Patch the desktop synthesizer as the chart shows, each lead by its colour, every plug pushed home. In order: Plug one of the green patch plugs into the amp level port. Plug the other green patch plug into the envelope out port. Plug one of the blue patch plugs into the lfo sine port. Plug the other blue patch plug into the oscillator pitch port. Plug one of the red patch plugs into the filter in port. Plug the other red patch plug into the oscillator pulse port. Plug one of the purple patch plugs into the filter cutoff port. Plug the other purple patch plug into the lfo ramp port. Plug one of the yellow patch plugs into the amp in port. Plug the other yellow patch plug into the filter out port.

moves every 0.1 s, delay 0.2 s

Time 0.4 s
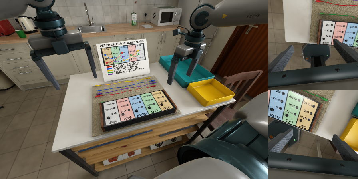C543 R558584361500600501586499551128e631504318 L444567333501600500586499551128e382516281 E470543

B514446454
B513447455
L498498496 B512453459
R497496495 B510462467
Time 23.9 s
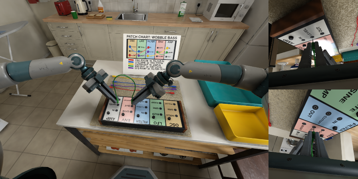C547 R497618336431571482525500403010e623564316 L476618338564571470542500591011e361562312 E506547

R499501498500500501500 L500502498
R498503498 L500504498
R499504498 L500505498
R500505499 L501506499
R501506499 L501507499
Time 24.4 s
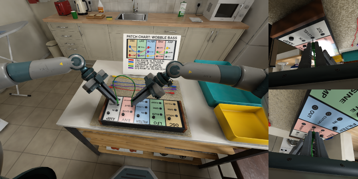C547 R497619335431570482525500403010e622566316 L475619337564571470543501591011e361563312 E506547

R501506499 L501509499
L501510499e502502502
R500503498 L501514499
L501516499
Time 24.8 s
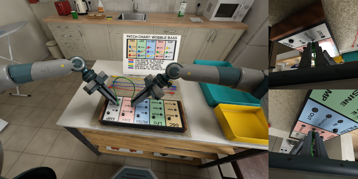C547 R497621336431570482525501403010e622567316 L475622338564570470542500591011e361564312 E506547

R500502499500500500500 L500515499
R500503499 L500512499
R501505499 L500509499
R501509499 L500507499
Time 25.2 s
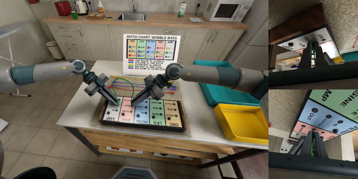C547 R497621336430569483525501403010e622567317 L475624338565569469543500590011e362565312 E506547

R500514499 L500503499
R501516498 L500499499
R501516498 L500498499
hold
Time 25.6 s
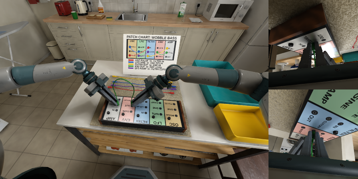C547 R497623336430569483525501403010e622570316 L475624338565570470542500591011e362565312 E506547

R501510499
R501508499
R501504499
R501500499
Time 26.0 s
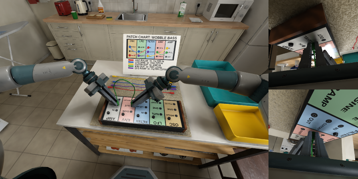C547 R497624336429568482525501403010e623570316 L476624338564571470542500591011e362564312 E506547

R501499499
hold
hold
hold
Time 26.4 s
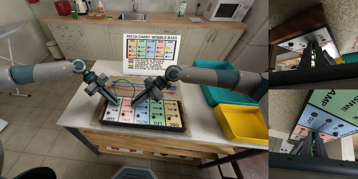C547 R497623335430569482525500403010e622569316 L476624337564571470543500591011e362564312 E506547

R501499499501500499510 L500498499500500500510
R501499499501500499507 L500498499500500500507
hold
R500499498500500500500
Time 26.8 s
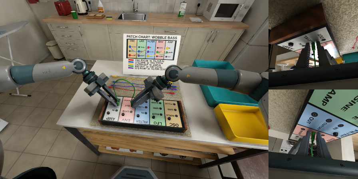C547 R497623336431570483525501403017e622569316 L475624337564571470542500591018e362564312 E506547

R501499499 L500499499
R503496499 L499496500
R506492500 L496492501
R511483501500501498500 L491483504501500503500
R516474503500502496500 L487474506502499507500
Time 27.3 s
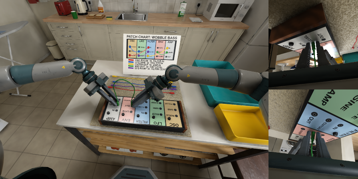C547 R498622335431570483525501403017e623568315 L475623338564571470542501591018e361564311 E506547

R520469506501503493500 L487469510504498513500
R523469510501504491500 L489469513506497518500
R531474517501505489500e506465498 L493473521506496522500e521462523
R539479524500505488500e507468496 L495479530506496523500e529461528
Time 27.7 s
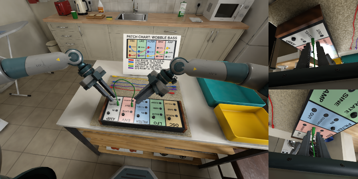C547 R504613338435575485522500402017e626559315 L470613341555579474540502591018e362556313 E506547

R546486530500505488500 L495486536506496523500
R549492533501505488500 L495492540507497523500
R551496534501505488500 L495496541507497522500
R551498534501505488500 L494498541507497522500
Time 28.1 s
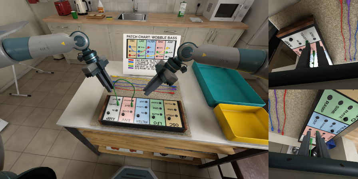C547 R518607348446583489516497401017e628549312 L468608353532593482535506594018e372543323 E506547

R551499534501505488500e501486498 L494499541507496522500
R551499534501505488500e500487499 L494499541508496523500
R551499534501505488500e499488500 L494499541508496523500
R552500534501505488500e497488501 L494501541507497523500
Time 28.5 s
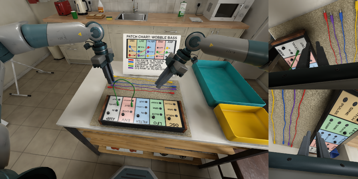C547 R538607362459591493508497400017e630545310 L465608369504600491528508596018e387536332 E506547

R551503533501505487500 L494505541507497523500
R551505534501505487500 L494511542507497523500
R550508534501505487500 L494516541508496522500
R548511533501505488500 L494522539508496522500
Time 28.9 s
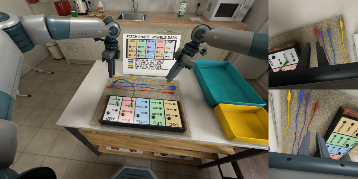C547 R556608374472596496502496400017e629541310 L463609384477597498522507597018e405531339 E506547

R540513527501505488500 L495525532508497522500
R530514520502505488500 L496527525507497523500
R518514511502505487500 L498527514507497523500
R508514505502505487500 L498526506507497522500
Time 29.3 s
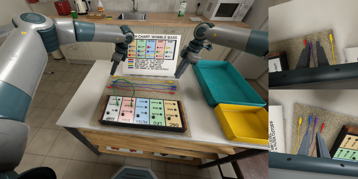C547 R569612383483599498496497400017e626540312 L462617395455589503516505599018e424535345 E506547

R502513501501504488500 L499526501507498520500
R499512499501504490500 L499524499506498517500
R498509499 L499519498504499512500
R499506499 L499513498
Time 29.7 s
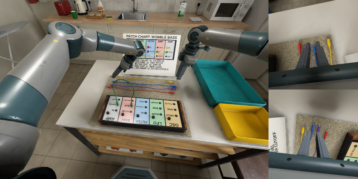C547 R571618384498600500490500401017e622540316 L461627397432573507511501599018e440543347 E506547

R499503499500500499500 L499506499
R498501499500500499500
R498499499
R499499499
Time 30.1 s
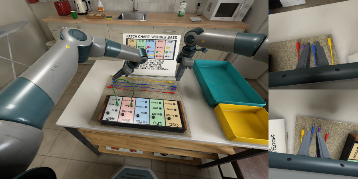C547 R571619384500600500489500401017e621540316 L461629397430571508512500599018e444546347 E506547

hold
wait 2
R498499499
L498499498
hold
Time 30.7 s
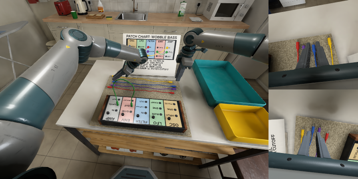C547 R571619384500600500489500401017e621540316 L461629397430571508512500599018e444546347 E506547

hold
R499498499 L499499499
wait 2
L499502499500499500500e506503500
L499506499
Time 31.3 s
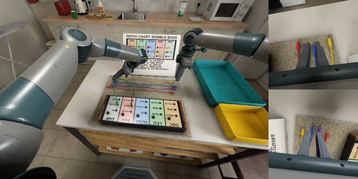C547 R571619384500600500489500401017e621540316 L461629396430571508512500599018e444546347 E506547

L499512499
L499516499
L499515499
L499511499
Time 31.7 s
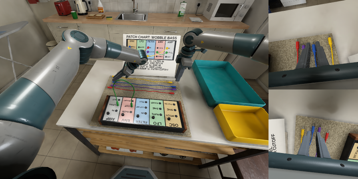C547 R571620384500600500489500401017e621540317 L461633396430571507511500599018e445549347 E506547

hold
hold
hold
L499499499500500500482
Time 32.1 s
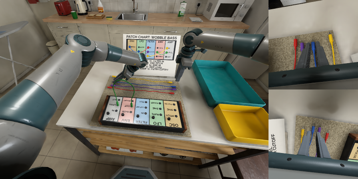C547 R571620384500600500489500401017e621540317 L461637396430571507511500599018e446551347 E506547

hold
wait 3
R499499498500500499500 L499498499
R499499498499500494500 L500496499500500496500
R499500499499500488500 L502492499499500490500
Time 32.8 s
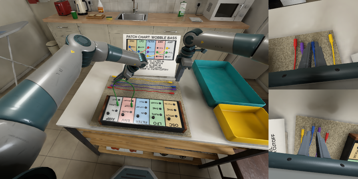C547 R571620384500600500489500401017e621540317 L461637396430571507511500599010e446551347 E506547

R498502499498500482500 L504489498499500483500
R497505499498500479500 L505487498498500479500
R498507499498500477500 L505485498497500477500
R499509500498500476500 L506484498497500476500
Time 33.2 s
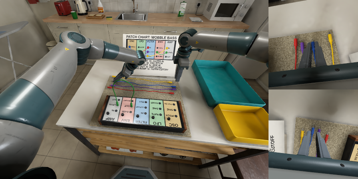C547 R570621384515599498489500401017e612538322 L462634396439579507511500599010e436546347 E506547

R500511500498500476500 L507485498497500475500
R499512499497500477500 L506486498497500475500
R500511499498500477500 L505488499497500475500
R499511499498500476500 L503492499497500476500
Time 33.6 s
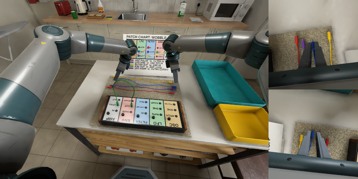C547 R571625384545589495489500401017e597539329 L465629396468595504511500599010e420542345 E506547

R500510499498500478500 L502495499497500478500
R499507499498499482500 L501497498498500482500
R500504499499499488500 L500498499499499487500
hold
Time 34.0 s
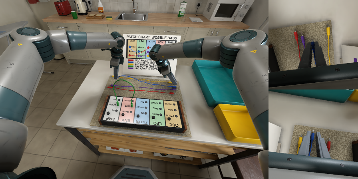C547 R571629384565576493489500401017e581544334 L466627396492600501511500599010e406544341 E506547

hold
hold
hold
hold
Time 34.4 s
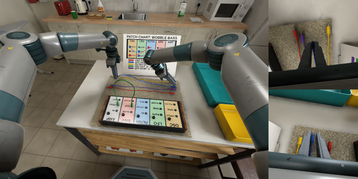C547 R570630385570571493490500401017e578545335 L466627396500600500510500599010e402546340 E506547

R501499499 L501499499
R502499499 L502499499
hold
hold
hold
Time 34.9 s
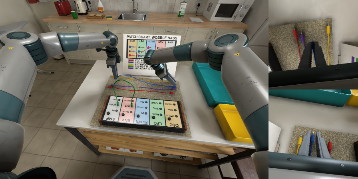C547 R571630385570571493490500401017e578545335 L466627396500600500510500599010e403546340 E506547

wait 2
R500502498500501500500
R499506498
R499512498
R500516499
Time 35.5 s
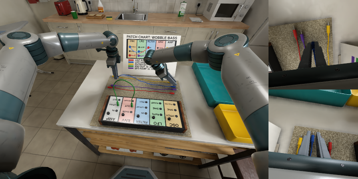C547 R571631385570571492489500401017e578546335 L466627396500600500510500599010e403546340 E506547

R500515499
R500511499
R500506499
hold
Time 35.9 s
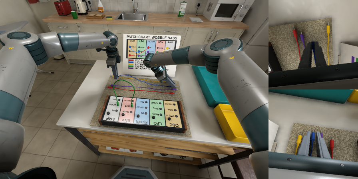C547 R570636384570571492489500401017e577550335 L466627396500600500510500599010e403546340 E506547

hold
R501499498500500500483
hold
hold
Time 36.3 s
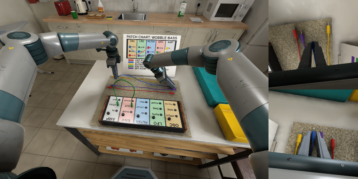C547 R570637384570571492489500401011e577550335 L466627396500600500510500599010e403546340 E506547

hold
R500499499
L502498498499500496500
L503499498499500491500
L506499498498500485500
R500498499 L508498498498500480500
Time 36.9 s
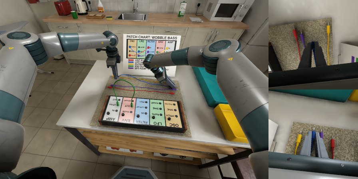C547 R570637384570571492489500401010e576550335 L467627396502600500510500599010e401547340 E506547

R501492499500500502500 L510494498498500477500
R501485499501500505500 L511488498498500476500
R501472497502500511500e524474494 L513479496497500475500
R500462493502500517500 L515471495497500475500e481513490
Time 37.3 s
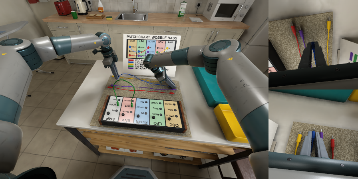C547 R570636384570571492489500401010e578548335 L470626396525597497510500599010e392553335 E506547

R498454485502500522500 L519465492497500476500
R496452476502500524500 L525463488498500476500
R494451467502501525500 L534463482498501478500
R492451461502501525500 L541463478498502480500
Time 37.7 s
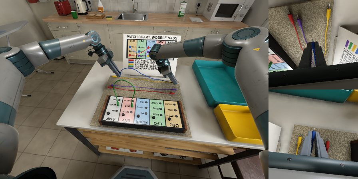C547 R570621381551586495490501401010e595535329 L476615393555583494511500599010e385557331 E506547

R491453458502501525500 L548464473498504486500
R491457457502500524500 L551467470498506492500
R491466457501500524500 L553474466499507497500
R491477457501500524500 L551483464500508499500e524492514
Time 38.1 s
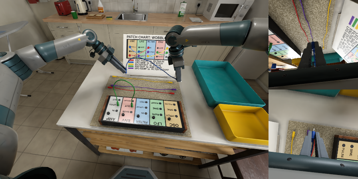C547 R567606369527596498489501401010e617526316 L489604387569572491513500599010e385559331 E506547

R490488457500498523500e546510463 L547491460500508500500
R490495457499496521500e542514464 L542495457500508500500
R489498457498494520500e537517467 L538498451500508500500
R489499458498493519500e534520468 L534499449500508499500
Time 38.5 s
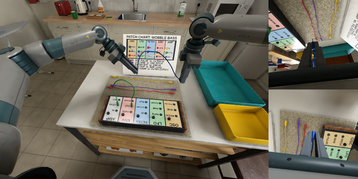C547 R563598355500600500491500400010e634527303 L506598374569571484523500597010e392555336 E506547

R489501458498493519500e533523467 L532502446500508499500
R490503457498492519500e530525467 L531504446499508499500
R490507457498492519500e528525466 L531508446499509500500
R490511458498492519500 L531512447500509500500
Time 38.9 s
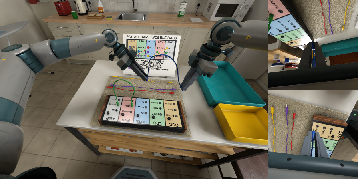C547 R560598340477597498499498400010e646534291 L519599357567571478532500595010e396555338 E506547

R490515460498492519500 L528515451500508500500
R490518464498492518500 L524516457500506500500
R493521472499492518500 L518517466500504500500
R495522482499493518500 L513520475
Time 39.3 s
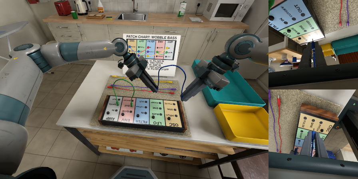C547 R556603325454589492511497401010e655544279 L531604338564571471542500591010e404557341 E506547

R497522491499493518500 L507521485
R498522496499493517500 L503521493
R499521499499494514500 L500521497
R499519499499496509500 L499520499e500513499
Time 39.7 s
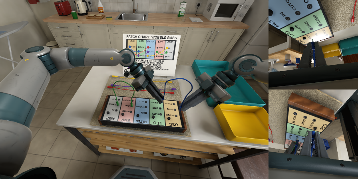C547 R555610321439578486520498402010e658553272 L534610332563571469543500590010e407561343 E506547

R499515499500498505500 L499515499e500510499
R498510499 L498510499e502504500
L498505499
R499502499
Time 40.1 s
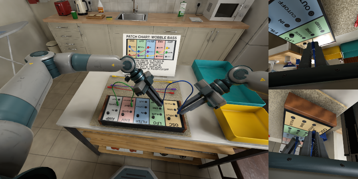C547 R555617320431571483524500403010e659558270 L535617331564571469543500590010e407564342 E506547

hold
hold
hold
hold
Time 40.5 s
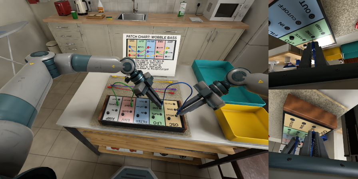C547 R555618321431571483524500403010e659558270 L534618331563571469543500590010e407564342 E506547

R497498499 L498499499
hold
L498499500
hold
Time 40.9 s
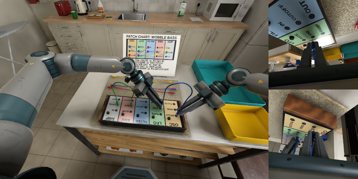C547 R555618321431571483524500403010e659558271 L534618331563571469543500590010e407564342 E506547

hold
hold
hold
R499500499500500499500 L500500499500500498500
R500501499501500498500 L501501499
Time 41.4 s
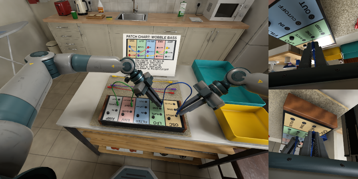C547 R555618321431571483524500403010e659558271 L534618332563571469543500590010e407564342 E506547

R500502499 L500503499500500498500
R499503499 L500504499
R499505499 L499506499500500499500
R499507499 L499507499
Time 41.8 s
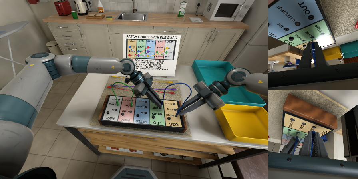C547 R555619321432572483524501403010e659558271 L535619332565570469543499590010e407566342 E506547

R499506499 L499509499
R499504499 L499510499
L499514499
L499516499
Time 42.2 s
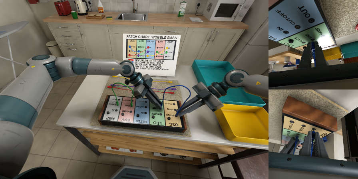C547 R555621321432572484524501403010e659559271 L535622332566569469543499590010e407568342 E506547

L499516499
R499502499
R499505499 L499510499
R499509499e498501504 L499508499
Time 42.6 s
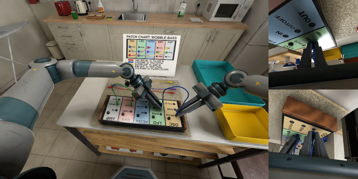C547 R555621321432572484524501403010e659559271 L535623332567568469543499590010e406571341 E506547

R499513499e498503504 L499503499
R499515499e498504504 L499499499
R499515499e498504504
R499511499
